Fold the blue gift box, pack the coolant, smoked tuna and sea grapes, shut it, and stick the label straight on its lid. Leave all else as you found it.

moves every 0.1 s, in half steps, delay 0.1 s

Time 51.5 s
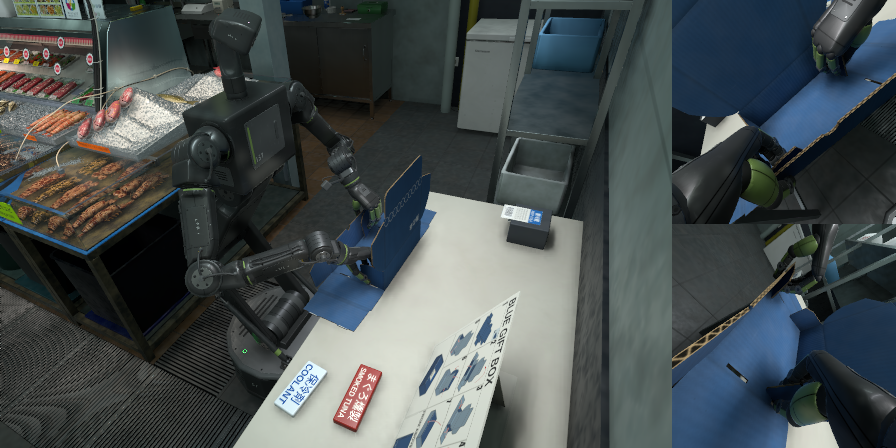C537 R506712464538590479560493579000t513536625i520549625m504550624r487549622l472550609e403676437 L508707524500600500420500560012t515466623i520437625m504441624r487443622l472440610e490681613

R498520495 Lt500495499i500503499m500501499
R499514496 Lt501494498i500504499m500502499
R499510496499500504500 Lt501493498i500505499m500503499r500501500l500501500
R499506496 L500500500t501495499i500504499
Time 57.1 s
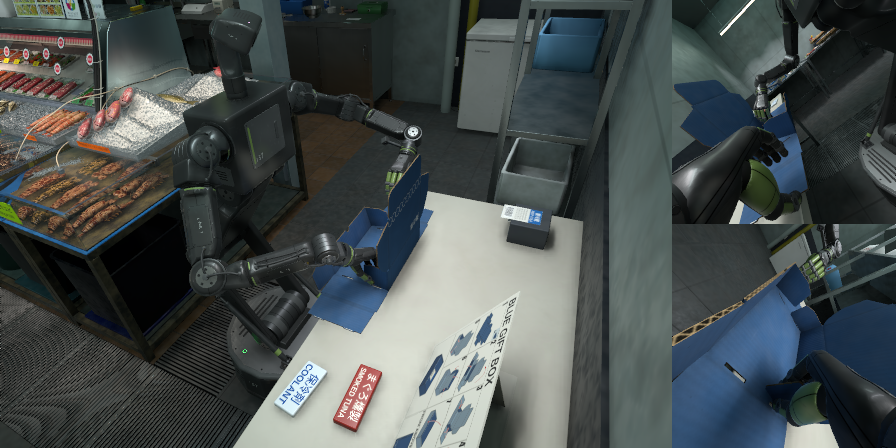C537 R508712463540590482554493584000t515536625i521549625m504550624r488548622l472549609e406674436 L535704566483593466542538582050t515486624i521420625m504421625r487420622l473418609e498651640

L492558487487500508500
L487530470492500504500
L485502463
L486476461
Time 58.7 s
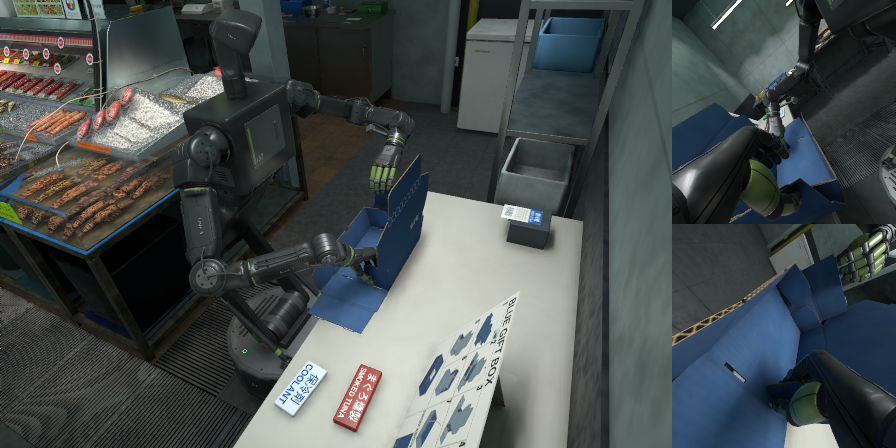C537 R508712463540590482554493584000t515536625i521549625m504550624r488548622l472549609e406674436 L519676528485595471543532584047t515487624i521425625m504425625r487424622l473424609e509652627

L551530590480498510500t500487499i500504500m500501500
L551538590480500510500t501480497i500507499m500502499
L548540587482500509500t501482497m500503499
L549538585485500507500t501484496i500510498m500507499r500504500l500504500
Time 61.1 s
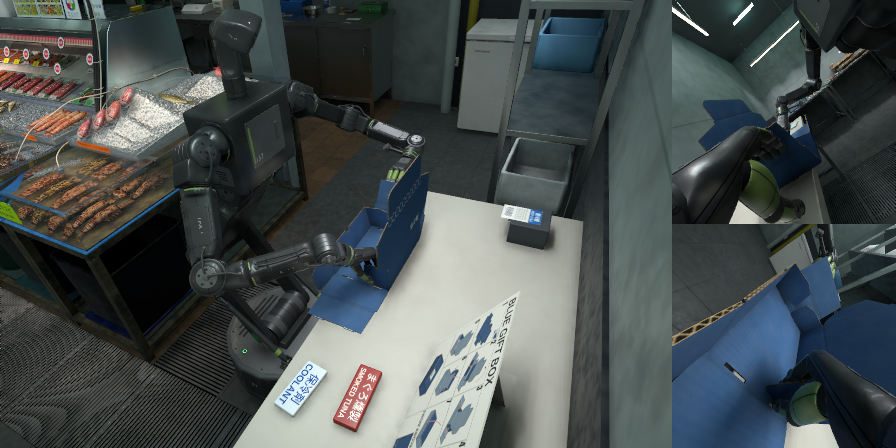C537 R508712463540590482554493584000t515536625i521549625m504550624r488548622l472549609e406674436 L532696550472579445536562570070t515496624i521411625m504411625r487410621l472408608e499659634

L466468435
L464480432
L463494430t500498500i501500500m500500501r500503500l500503501
L465512430t500492500i500501500m500503500e506520472
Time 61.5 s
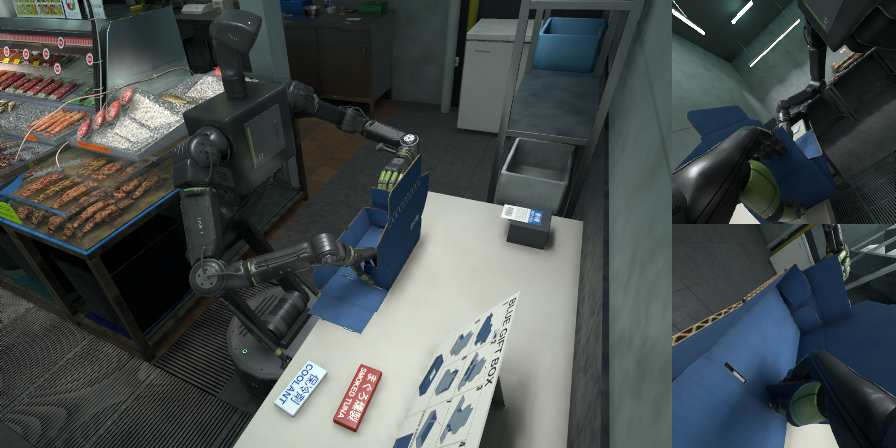C537 R508712463540590482554493584000t515536625i521549625m504550624r488548622l472549609e406674436 L524689536472579445536561570069t515496624i521414625m504411625r487410621l472408608e499661632

L468526436503500499500t501484500i500504500m500505500
L481528457510500495500t500499500i500499500m500501500
L496524482515500493500i500498500
L502516494t500507500
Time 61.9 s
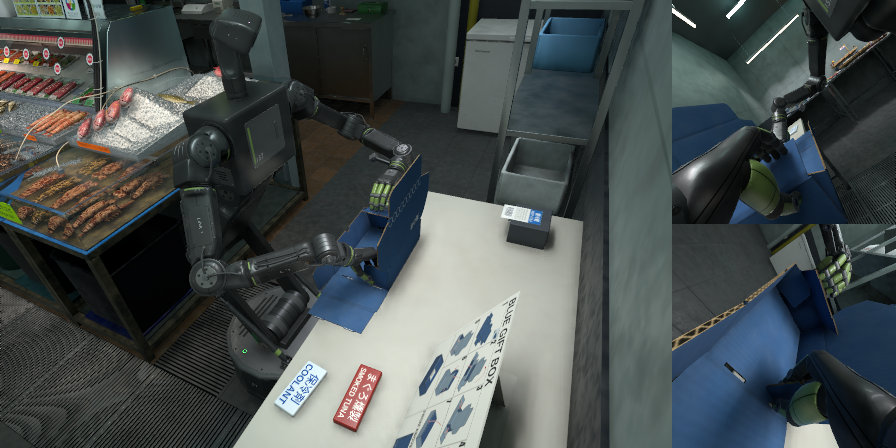C537 R508712463540590482554493584000t515536625i521549625m504550624r488548622l472549609e406674436 L518693525473581447537559572057t515487624i521416625m504415625r487413621l472411609e501664626

hold
L503504499t500501500
Lm499499501
Rt502517494i499494497
R498516495t501506498i500498499m500499500r500499500
R496506494499500502500t500499500i500501500m500501500r500501500l500501500
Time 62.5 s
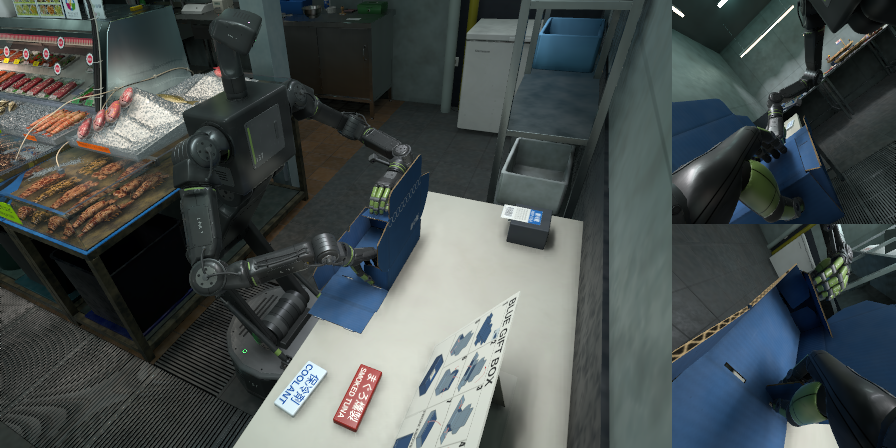C537 R508712463540590482554493584000t515536625i521549625m504550624r488548622l472549609e406674436 L518694524475583450538556574065t515493624i521413625m504413625r487413621l472411609e501664625

R495498496500502500500t500496500i500503500m500503500r500503500l500504500
R494492498500506500500t500495500i500505500m500506500r500504499l500505500
R493488502499508502500t501485499i501518500m500514500r500520500l499521501
R492486506501510503500t501478499i500527500m500525501r499530500l499528501
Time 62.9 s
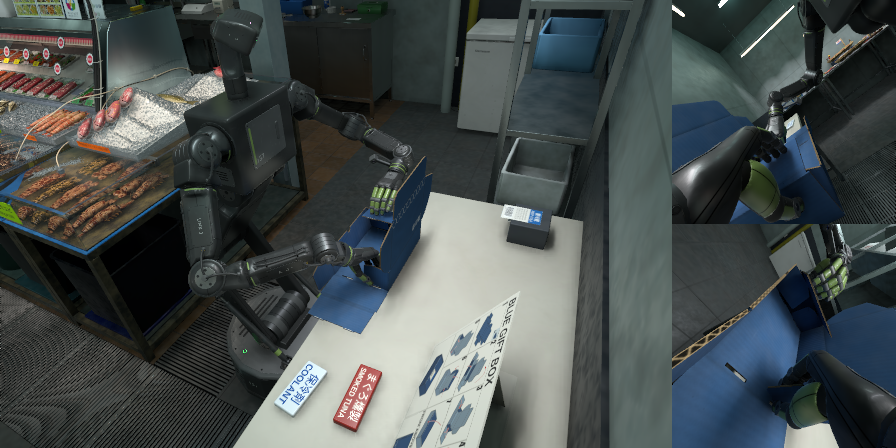C537 R508711463539590481556494583004t514533625i521552625m504553624r487551622l473552608e405674435 L518695524474583450538556574066t515493624i521413625m504412626r487413621l472411609e501664625

R494466504504508506500t500484499i500523500r500525500 Lm500502500
R498444499506508508500t500492500m500515501l501514499e517494495
R499434496509514510500r501504500 Lm500503500
R498436499515520512500 Lm500504500
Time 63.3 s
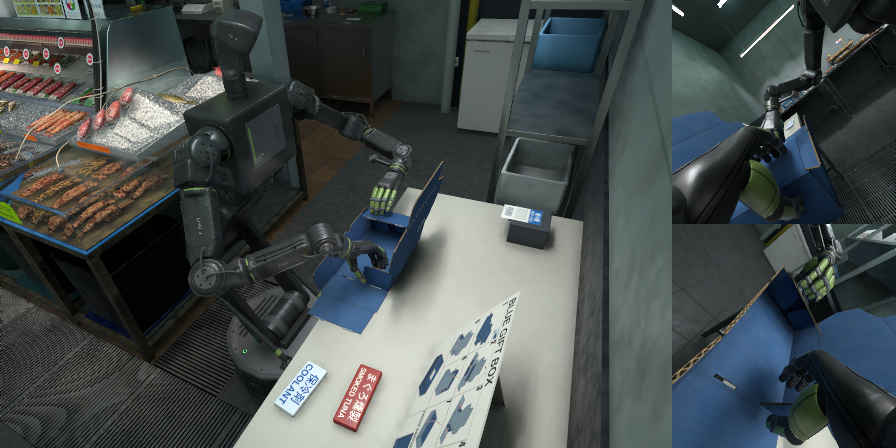C537 R506704463534592481562494579048t515514624i521578625m504577625r487579622l472579609e406673435 L518695524475583451538556574066t515493624i521413625m504411626r487413621l472411609e501664625

R497440501517526512500m500501500l500501500
R495448507517528512500 Lm501505499
R490462518517530512500
R481476529516532510500 Lm501505499
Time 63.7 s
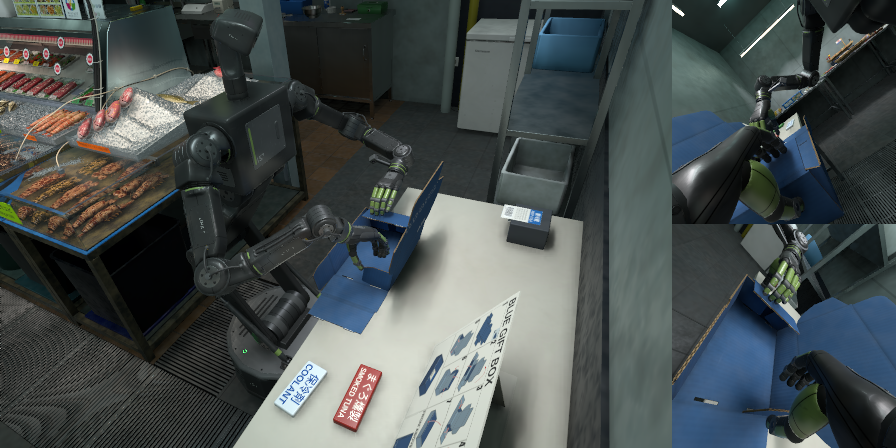C537 R506692464523596487575491565050t515514625i521579625m504579625r488580622l472582609e411672434 L518695524475583451538556574066t515493624i521413625m504411626r487413621l472411609e501664625

R474486538516534510500 Lm500505500
R470492543516534510500
R468496544516534510500
R468498544514534509500
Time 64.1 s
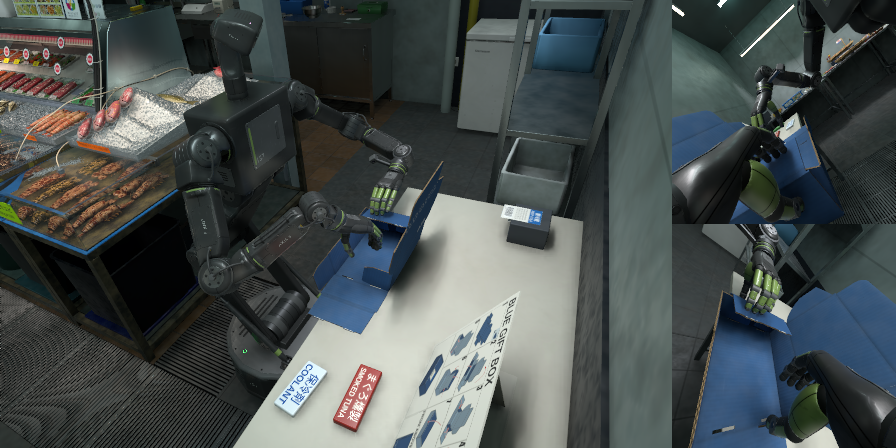C537 R501688472513599494590490543050t515514625i521579625m504579625r488580622l472582609e411675438 L518695524475583450538556574065t515493624i521413625m504413625r487413621l472411609e501664625

R470498544514532509500
R470496544516532510500
R470496544516534510500
R470498543513534511500t500505500i500495500m500495500r500495500l500494500 Lm500505500
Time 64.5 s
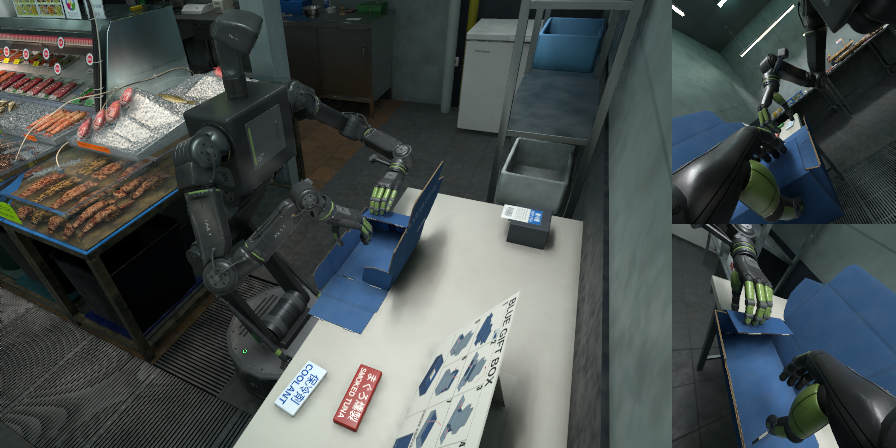C537 R494688482506600503598493518050t515514625i521579625m504579625r488580622l472582609e411681445 L518695524475583450538556574065t515493624i521413625m504413625r487413621l472411609e501664625

R472506539509534510500
R476516532502534507500t500505500i500495500m500495500r500495500
R486528523492530506500t500505500i500496500m500495500r500495500l500495500
R496536511485526505500t500504500i500496500m500495500r500494500l500495500
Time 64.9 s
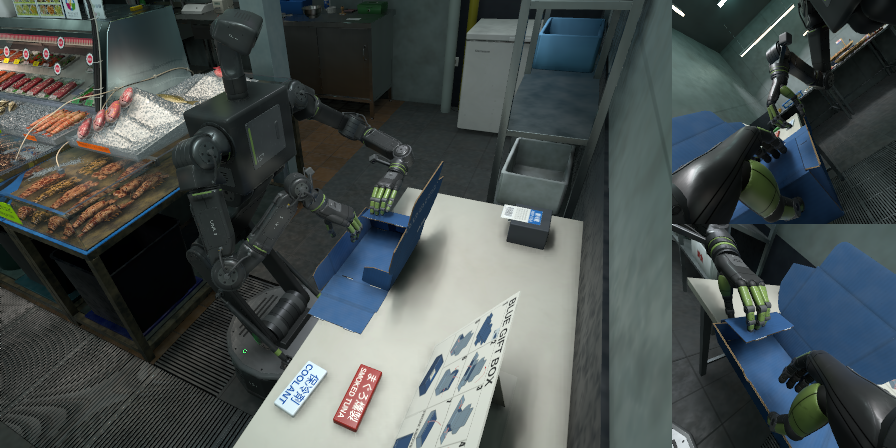C537 R488690491502600509600499492041t515518625i521574625m504574625r488575622l472576609e412686454 L518695524475583450538556574065t515493624i521413625m504413625r487413621l472411609e501664625

R499532504486518504500t500504500i500496500m500495500r500495500l500495500
R500522500491510501500t500505500i500496500m500495500r500494500l500495500
R501514498498506499500t500505500i500496500m500495500r500494500l500495500
R501512498500504500500t500505500i500496500m500495500r500494500l500495500
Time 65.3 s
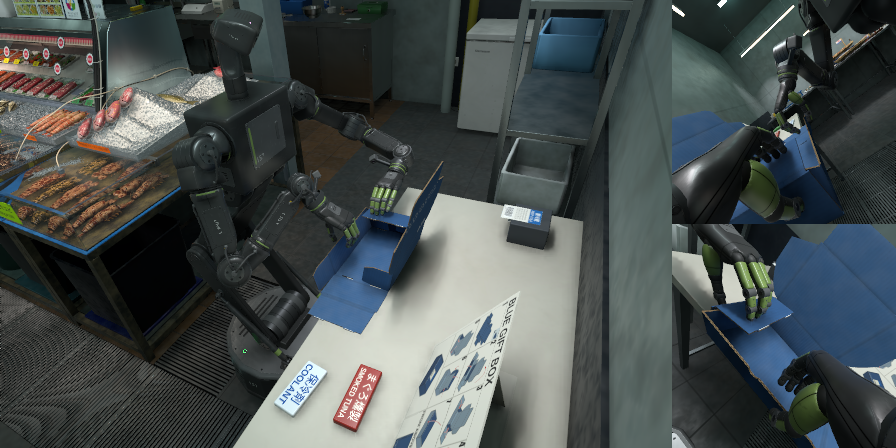C537 R488696492500600500597500477031t515523625i521570625m504569625r488569622l472571609e413689459 L518695524475583450538556574065t515493624i521413625m504413625r487413621l472411609e501664625

R501512496500504500500t500505500i500496500m500495500r500494500l500495500
R501512498500504500500t500505500i500496500m500495500r500494500l500495500
R501512498500504500500t500505500i500496500m500495500r500494500l500495500
R501510498500504500500t500506500i500496500m500495500r500494500l500495500
